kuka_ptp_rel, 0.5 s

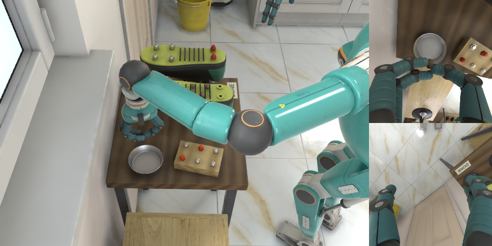R joints 115 44 -64 104 103 -99 -2, 420 -16 260, 0 0 -100, 0 100 0, 126, tips 0 -75 146, 12 74 147, -12 74 147. L joints 51 91 -30 75 -88 89 -129, 466 578 128, 0 0 -100, -62 -78 1, 0, tips 0 9 130, 12 -11 132, -12 -3 128. Torso joints 425. Base. Camera -38 994 971, 41 -48 -77, -76 -65 1

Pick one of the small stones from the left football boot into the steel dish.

L: PTP_REL {A1 -3.89, A2 -5.50, A3 -2.64, A4 -2.68, A5 -3.20, A6 -7.45, A7 -5.18}
